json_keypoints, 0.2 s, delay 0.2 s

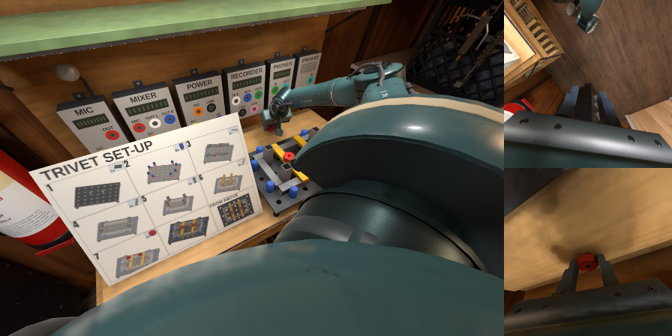R 484 -639 32, 40 -27 -88, 55 83 0, 36. L 271 309 218, 1 -1 -100, -45 89 -1, 36. Base. Head -49 48. Camera 81 -59 549, 44 -50 -74, -75 -66 0
{"right": {"points": [435.6, -606.6, 137.5, 468.0, -662.0, 32.3, 499.1, -615.3, 32.2]}, "left": {"points": [269.8, 310.2, 337.5, 258.7, 334.2, 217.2, 283.7, 284.3, 217.9]}, "base": [0.0, 0.0, 0.000], "head": [-0.850, 0.840]}

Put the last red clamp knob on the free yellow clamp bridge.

{"right": {"points": [434.4, -605.8, 148.5, 476.8, -646.4, 43.3, 488.2, -629.4, 43.3]}}
